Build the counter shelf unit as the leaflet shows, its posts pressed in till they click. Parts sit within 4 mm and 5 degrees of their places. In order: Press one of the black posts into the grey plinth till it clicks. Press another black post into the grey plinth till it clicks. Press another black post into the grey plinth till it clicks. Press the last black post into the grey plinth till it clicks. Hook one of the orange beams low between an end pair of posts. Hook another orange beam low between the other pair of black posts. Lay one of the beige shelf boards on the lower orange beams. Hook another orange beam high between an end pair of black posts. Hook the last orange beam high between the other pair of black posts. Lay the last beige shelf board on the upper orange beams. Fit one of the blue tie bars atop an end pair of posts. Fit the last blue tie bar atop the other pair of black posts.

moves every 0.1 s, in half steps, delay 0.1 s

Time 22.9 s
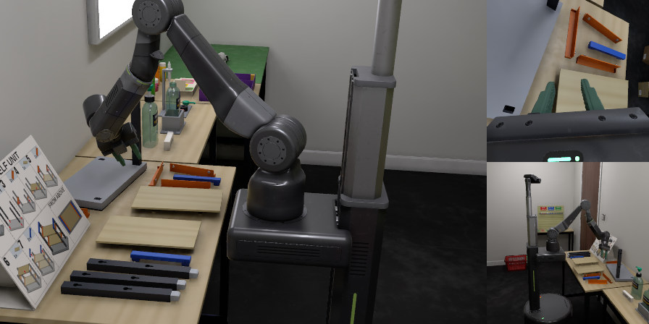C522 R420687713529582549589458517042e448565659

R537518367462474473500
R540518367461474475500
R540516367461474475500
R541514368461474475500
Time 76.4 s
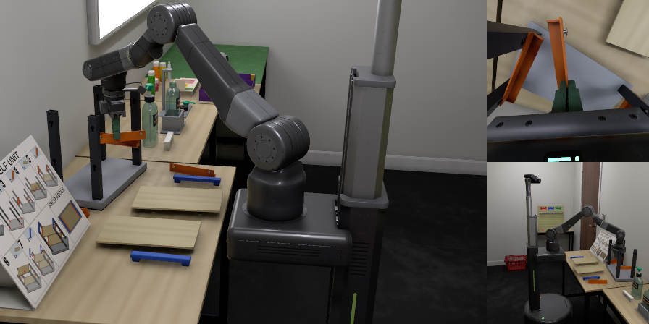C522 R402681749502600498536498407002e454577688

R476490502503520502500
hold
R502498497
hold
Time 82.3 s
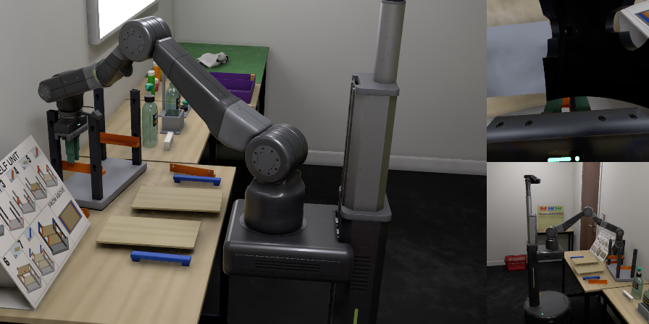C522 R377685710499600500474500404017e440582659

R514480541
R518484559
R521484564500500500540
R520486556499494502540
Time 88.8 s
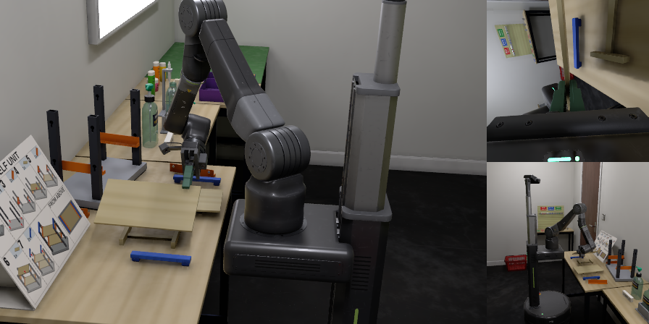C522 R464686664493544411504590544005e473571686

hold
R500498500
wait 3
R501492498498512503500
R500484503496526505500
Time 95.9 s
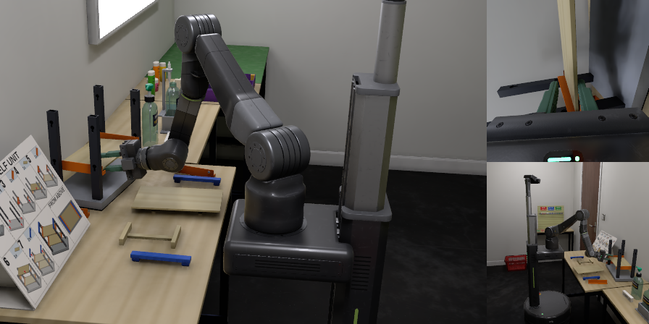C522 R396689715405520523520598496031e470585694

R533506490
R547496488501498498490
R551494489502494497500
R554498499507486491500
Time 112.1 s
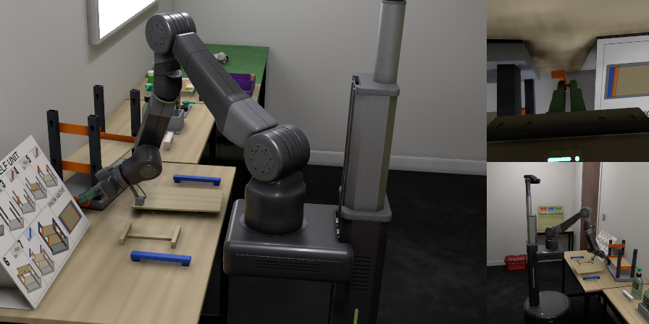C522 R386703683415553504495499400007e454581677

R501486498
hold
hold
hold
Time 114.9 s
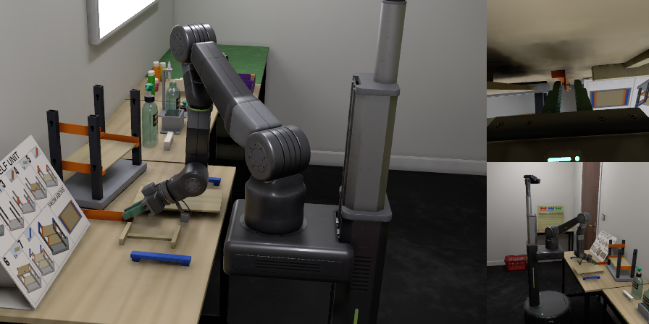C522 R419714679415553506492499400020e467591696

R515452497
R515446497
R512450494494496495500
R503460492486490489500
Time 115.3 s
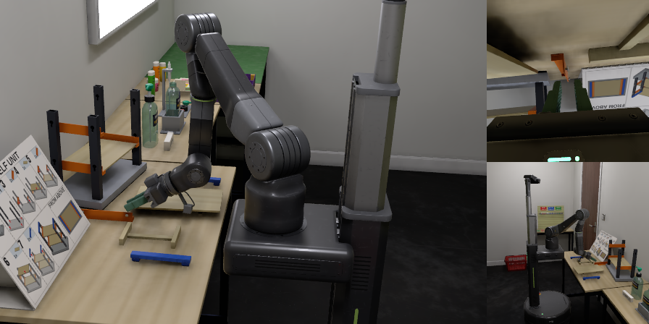C522 R422705679415552506492499400020e471582693

R492470491482486481500
R483478492481484475500
R477482490482484474500
R475488490485488471500
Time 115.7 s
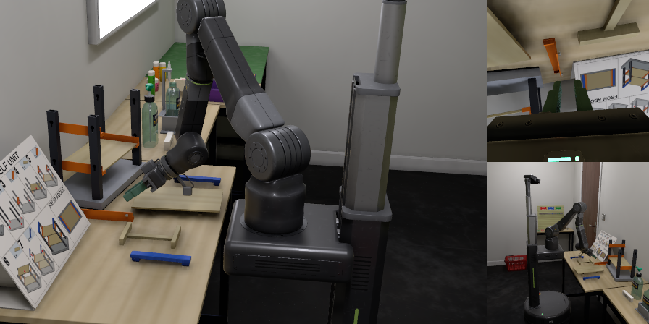C522 R420698677422562491501487401020e472567681

R473490489488490470500
R471490488490492470500
R470492487493492467500
R468494486494494465500
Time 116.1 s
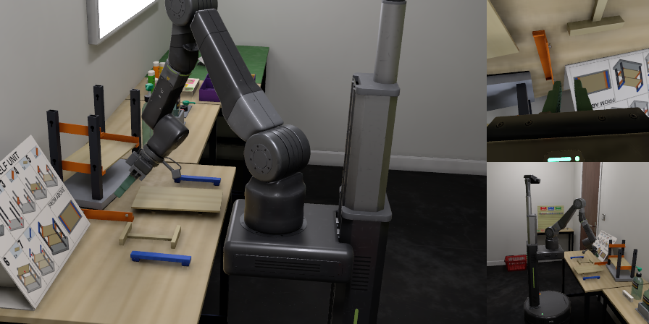C522 R414696675438576479505477403020e467561667

R467492487497496465500
R467492487501498463500
R467492487505500458500
R467494487507502455500
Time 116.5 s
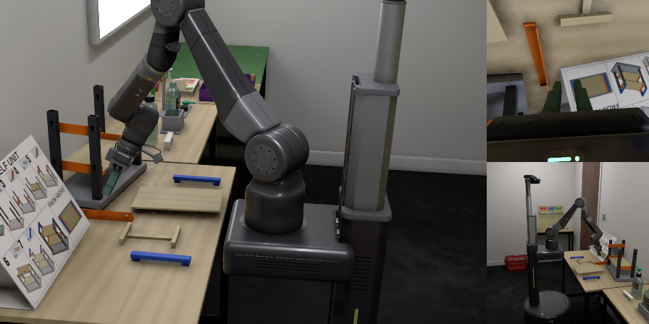C522 R407695673461589474502473404020e459559655

R467498497514502450500
R469504511522504446500
R475514526526504447500
R488528539524500453500
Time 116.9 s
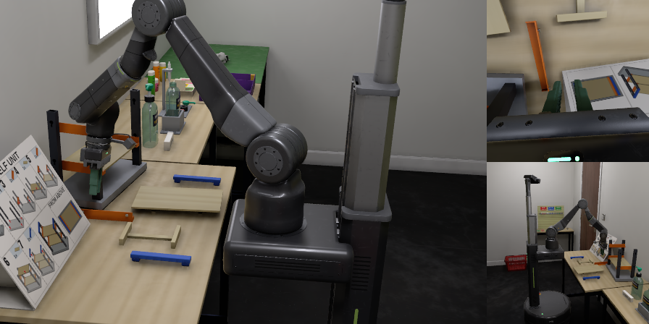C522 R399695673496599484493483402020e448565646

R497534540517498465500
R503530532511496476500
R505518516505496486500
R504508505
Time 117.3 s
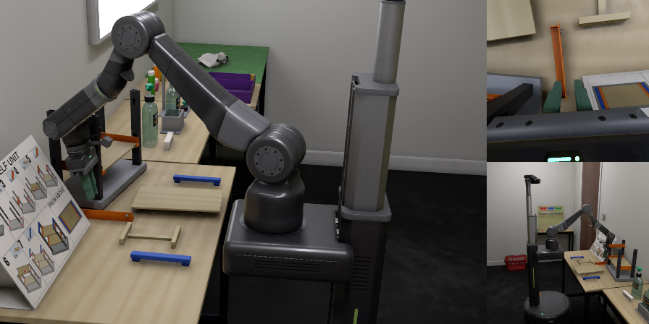C522 R397700680522598496491498400020e438578646

R503500500501500498500
hold
hold
R506516499
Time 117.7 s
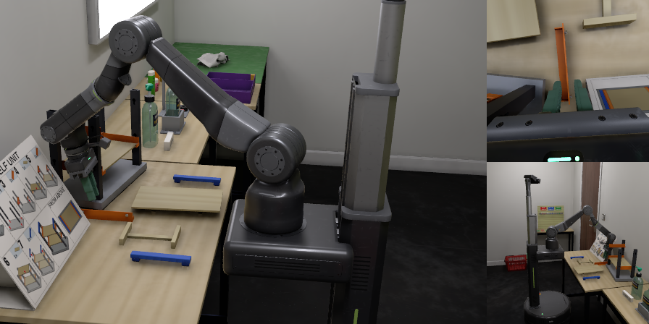C522 R397702681526596498492500400020e436580646

R513534500500502503500
R516546499
R516544499
R514540498
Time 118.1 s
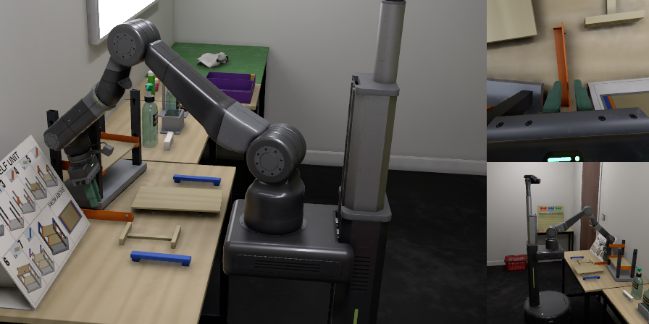C522 R399708681525597498491500400020e435582647

R511532499
R507516498
R504504498
hold
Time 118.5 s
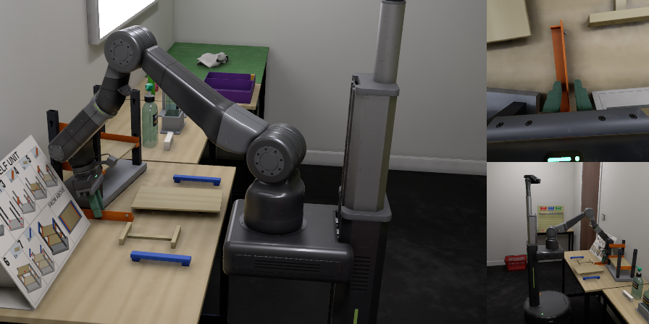C522 R401715681525597498491500400020e433586648

R501498498500500500480
hold
hold
hold
hold
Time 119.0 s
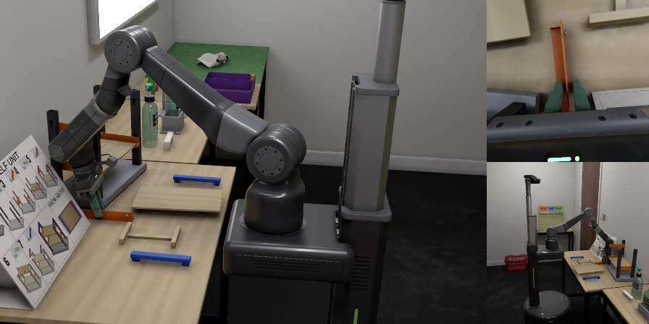C522 R401715681525597498491500400017e433586648

hold
R501494498
R501472498
R503448500
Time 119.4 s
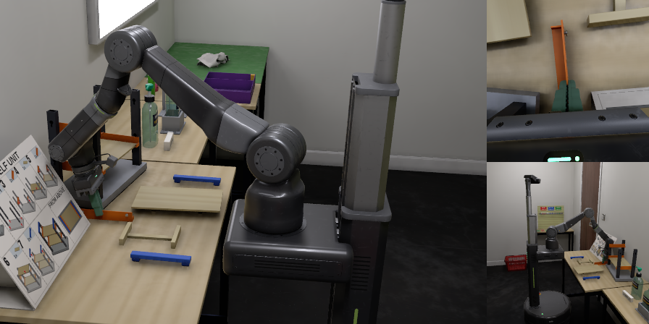C522 R401715681525597498491500400002e433586648

R503434500
R501438498
R501460498
hold
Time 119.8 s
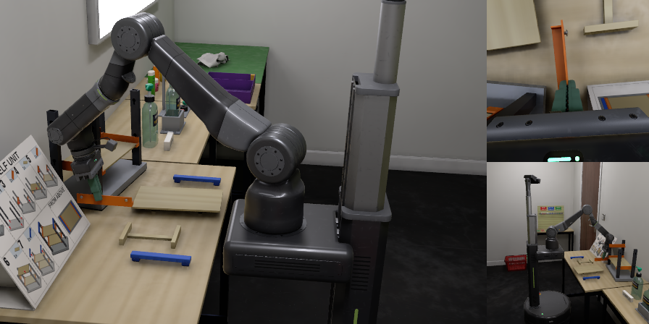C522 R401703681525597498491500400002e438578647

hold
hold
R511476496500490503500
R520452490499476504500
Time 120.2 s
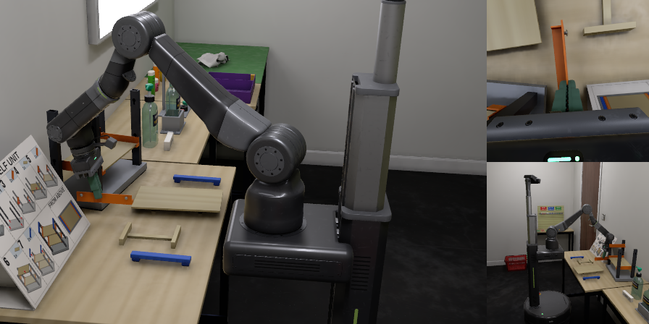C522 R401702681525597498491500400002e438577646

R533422487497456508500
R540406488497442508500
R541402496494434508500
R537410508494432505500
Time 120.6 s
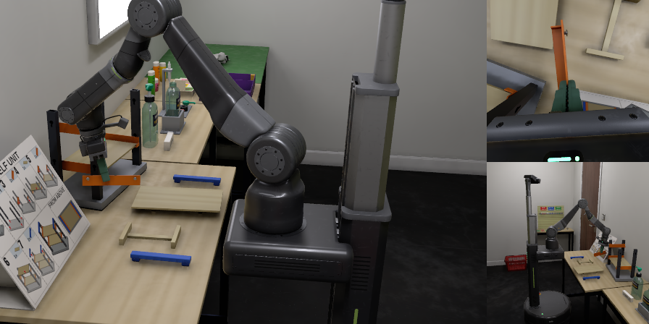C522 R409684679520598504527498404002e449563642

R530418526494432505500
R526426538494430505500
R521436554495430504500
R513446565496430502500
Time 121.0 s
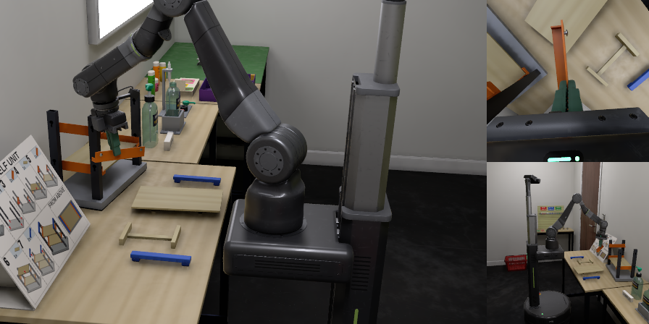C522 R415668686512599507571496430002e463551640

R504458576496430502500
R498466584496430502500
R493474591499430502500
R486480593499430502500
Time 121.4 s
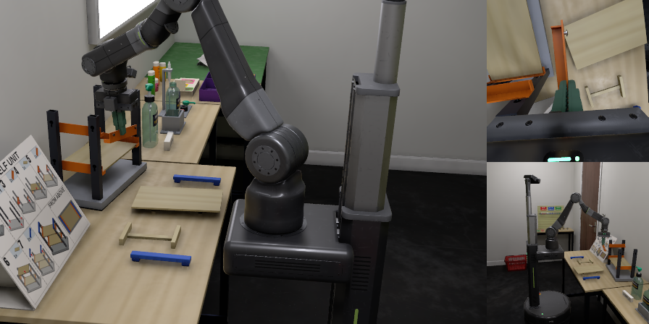C522 R415659703506599509597496475002e468549645

R481486594500430503500
R475490594501428506500
R471492594502428507500
R468496591502430507500
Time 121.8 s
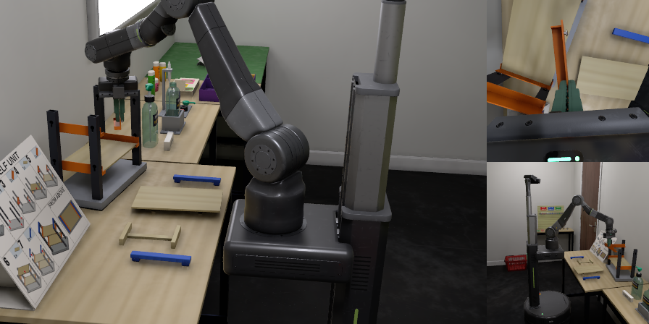C522 R410657724498600510596499527002e466554656

R466498587504430508500
R466498587505430509500
R468498584507430511500
R473498580510432510500
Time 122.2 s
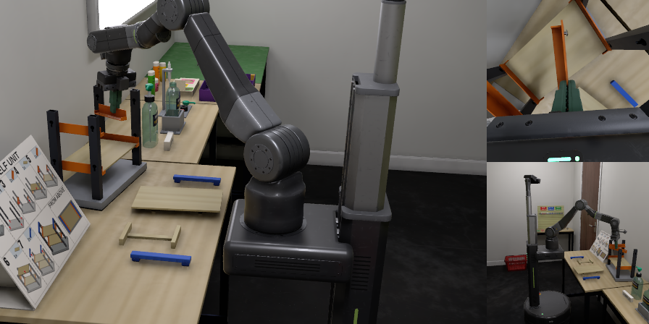C522 R402657743487599508570503571002e463564668

R483498578511434511500
R491498574510440510500
R501500564507460508500
R507500553505478504500
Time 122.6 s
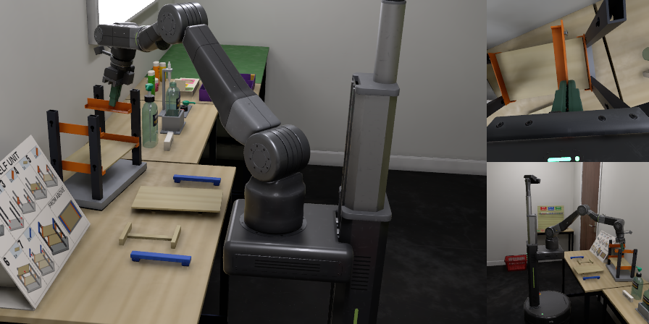C522 R399657760477597507531501595002e461575679

R509496540
R511496529502498501500
hold
R503498502
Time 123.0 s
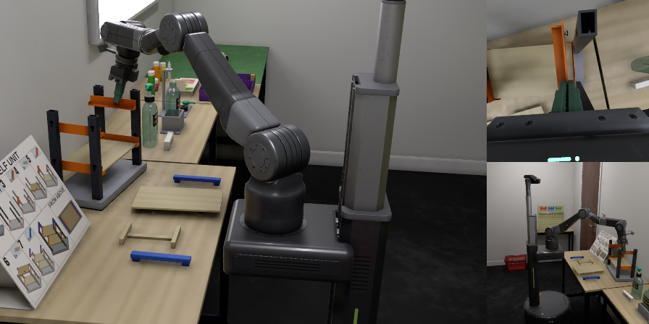C522 R400657768475597506525500597002e461582686

hold
hold
R505496504
R505494509500502500500
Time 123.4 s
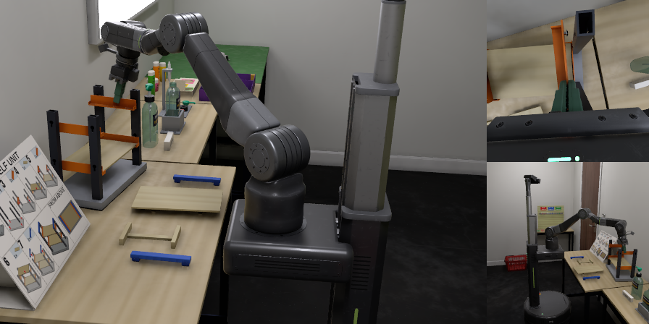C522 R400657769475597506525500597002e461582686

R506496512
R505496509
R505496509
R504496508
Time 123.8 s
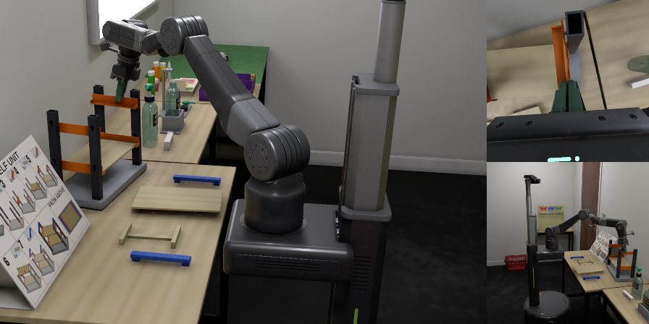C522 R401657772475597506526500596002e461585688

R505500504
R503504500
R503510500
R503516500
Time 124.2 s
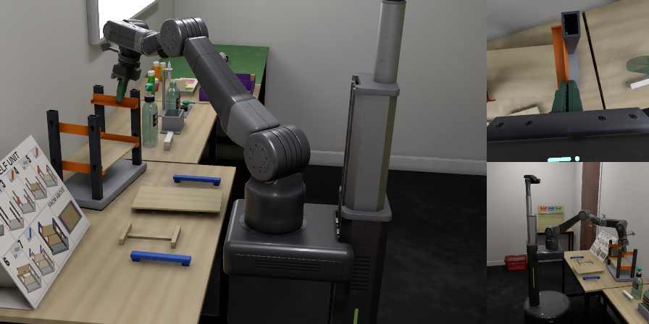C522 R401657772475597506526500597002e461586689

R504518498
R502516497
R502508497
R501508498
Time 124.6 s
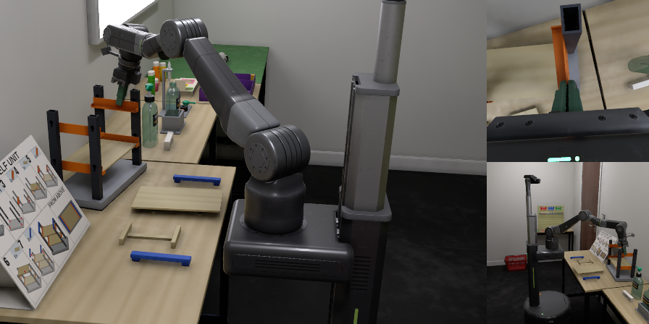C522 R401660772475597507526500597002e461587689

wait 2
R501502498
R502500497500500500515
R502498497
hold
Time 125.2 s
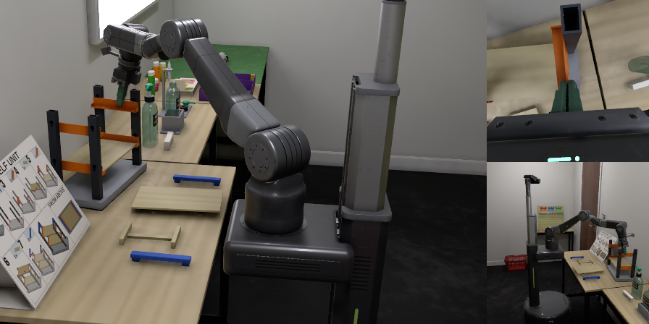C522 R401660772475597506526500597002e461587689

hold
hold
hold
R501492498
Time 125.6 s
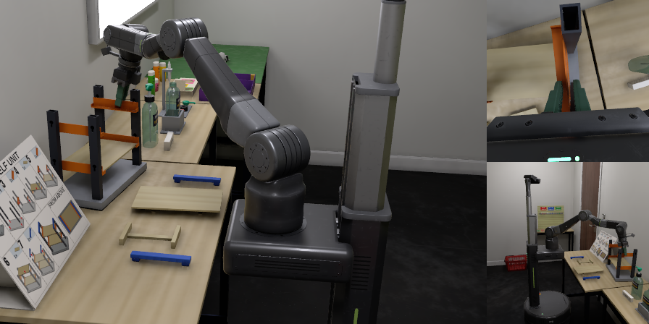C522 R401660772475597506526500597017e461586689

R501474498
R501454496
R499444484
R496446472501500498510
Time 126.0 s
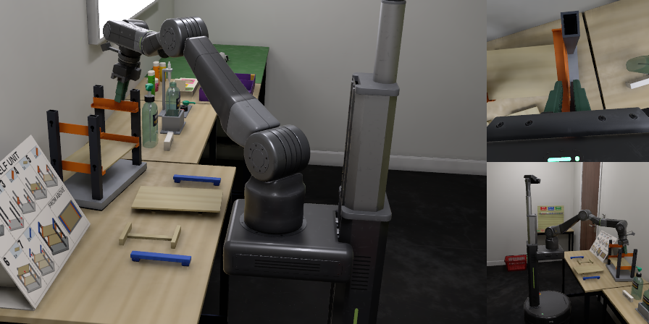C522 R401655772475597507526500596017e462585688

R496458466502494497500
R501474463505488491500
R511492453510472480500
R520506437514458468500
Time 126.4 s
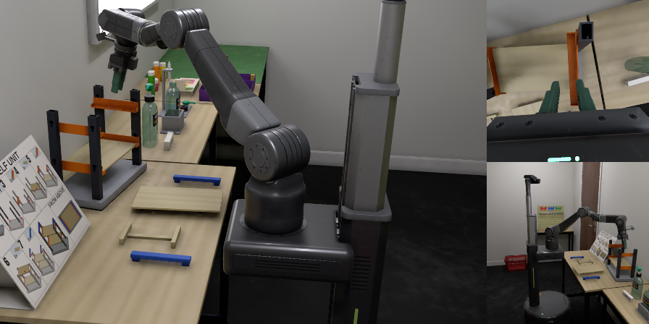C522 R400647766478597507522497598027e462579683

R534520430515450461500
R546530427513448457500
R558540428511446453500
R561544431509446452500
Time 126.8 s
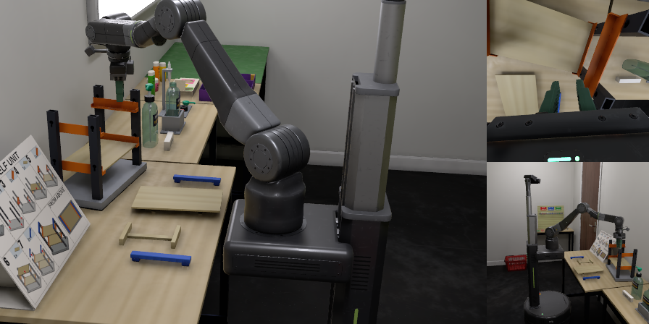C522 R407651752501599514485486598027e460570673

R561544431507446452500
R560542432505446454500
R560544432503446454500
R559544434503446454500
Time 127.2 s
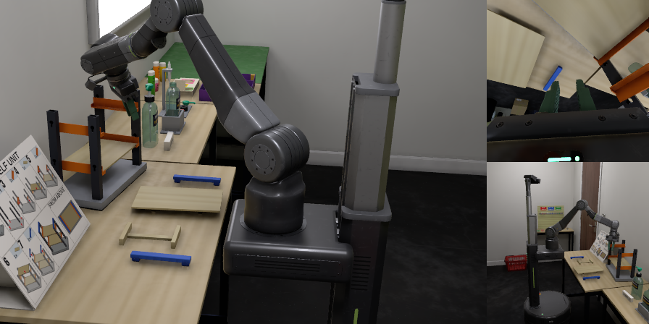C522 R419661738527593526443494582027e459564663

R555544436503444454500
R550544438500444454500
R542544436500446454500
R533544434499446456500
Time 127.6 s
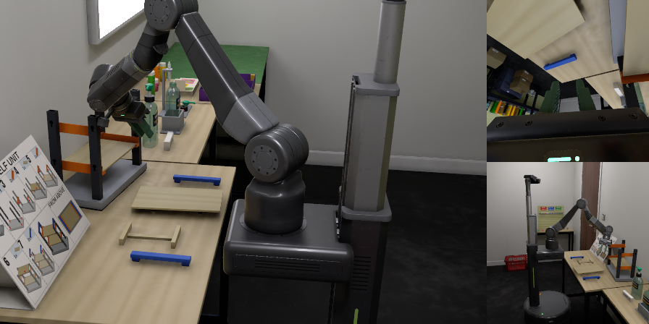C522 R431671724543580542416518552027e456562655

R521546433499444456500
R515548435499444456500
R509548436499444456500
R503548437497444458500
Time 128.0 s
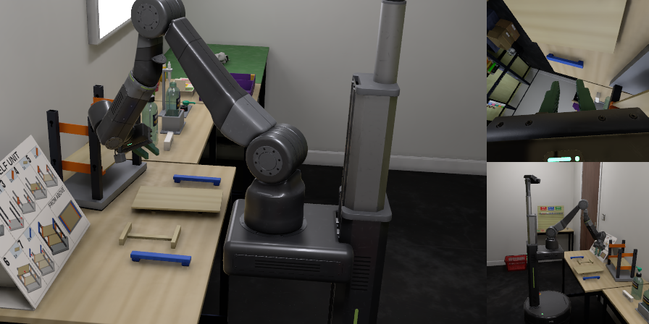C522 R436680712546567558412544520027e448566648

R499550439497444458500
R498550440497442458500
R498550440497442458500
R498550443498444460500
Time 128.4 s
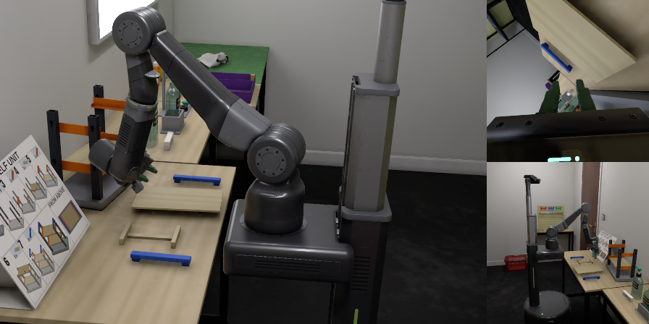C522 R436692698535552578435573481027e438575640

R498550453498444460500
R500548464498446460500
R502542481498454463500
R503534492499464469500
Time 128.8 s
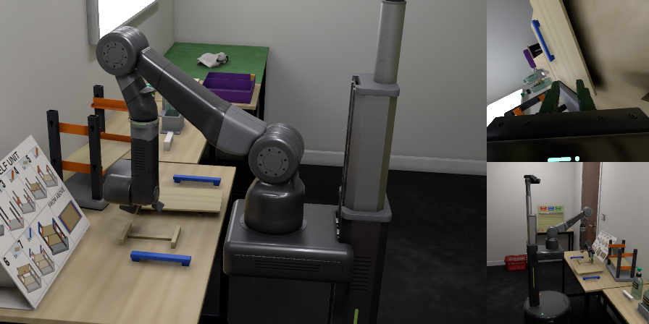C522 R435703687515545588473587460027e429586636

R504526498499474479500
R503516500500482487500
hold
hold
